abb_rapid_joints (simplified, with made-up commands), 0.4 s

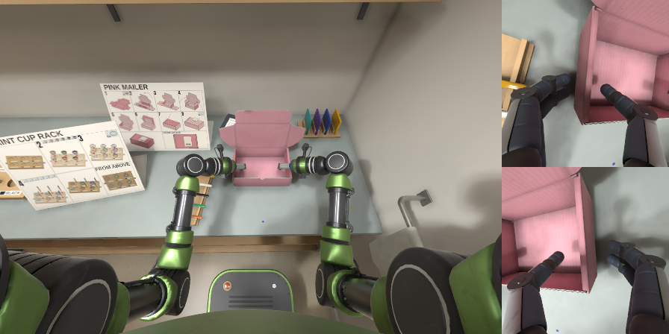R joints 9 1 107 57 -89 83, 550 -161 64, 42 24 -88, 1 -97 -26, 64, tips 0 -41 146, 12 39 147, -12 40 147. L joints -5 -1 108 52 -77 91, 548 71 65, 43 -23 -87, 1 -97 26, 45, tips 0 31 145, 12 -30 146, -12 -30 146. Torso joints 629. Base. Head 0 58. Camera 102 0 800, 53 0 -85, 0 -100 0
T_ROB_R: MoveAbsJ [9.3,0.6,106.7,57.4,-88.6,82.9], v10, fine, tool0;
T_ROB_R: g_MoveTo 63.6;
T_ROB_R: Set_thumb [0.0,-41.0,145.8];
T_ROB_R: Set_index [11.5,39.1,147.0];
T_ROB_R: Set_middle [-11.5,40.3,147.0];
T_ROB_L: MoveAbsJ [-4.7,-0.8,108.3,51.8,-76.6,91.1], v10, fine, tool0;
T_ROB_L: g_MoveTo 44.7;
T_ROB_L: Set_thumb [0.0,31.5,145.4];
T_ROB_L: Set_index [11.5,-30.5,146.4];
T_ROB_L: Set_middle [-11.5,-30.2,146.2];
Set_torso [628.8];
Set_base [0.0,0.0,0.0];
Set_head [-0.1,58.0];

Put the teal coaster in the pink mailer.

T_ROB_R: MoveAbsJ [10.2,0.5,110.2,57.7,-91.1,85.2], v40, fine, tool0;
T_ROB_R: g_MoveTo 66.1;
T_ROB_R: Set_thumb [0.0,-42.6,145.7];
T_ROB_R: Set_index [11.5,40.6,146.9];
T_ROB_R: Set_middle [-11.5,41.0,147.0];
T_ROB_L: MoveAbsJ [-4.0,-1.0,111.7,51.6,-79.0,93.2], v40, fine, tool0;
T_ROB_L: g_MoveTo 45.3;
T_ROB_L: Set_thumb [0.0,31.6,145.1];
T_ROB_L: Set_index [11.5,-30.9,146.3];
T_ROB_L: Set_middle [-11.5,-30.6,146.0];
Set_base [0.0,-0.1,0.0];
